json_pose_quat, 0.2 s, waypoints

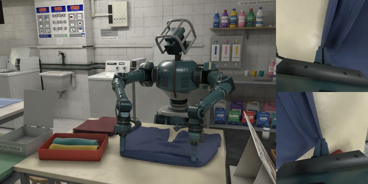R 656 -169 866, 20 0 -98, 98 -1 20, 2. L 653 176 861, 20 0 -98, -98 0 -20, 3. Base. Camera 1687 253 1397, -93 -30 -22, -31 95 -2
{"right": {"position": [0.656, -0.169, 0.866], "rotation": [0.072, 0.708, 0.699, 0.073], "gripper": 0.002}, "left": {"position": [0.653, 0.176, 0.861], "rotation": [0.073, -0.705, 0.702, -0.073], "gripper": 0.003}, "base": [0.000, 0.000, 0.000]}

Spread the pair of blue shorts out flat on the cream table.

{"right": {"position": [0.658, -0.171, 0.862], "rotation": [0.074, 0.708, 0.698, 0.072], "gripper": 0.001}, "left": {"position": [0.655, 0.178, 0.857], "rotation": [0.077, -0.705, 0.701, -0.074], "gripper": 0.000}}
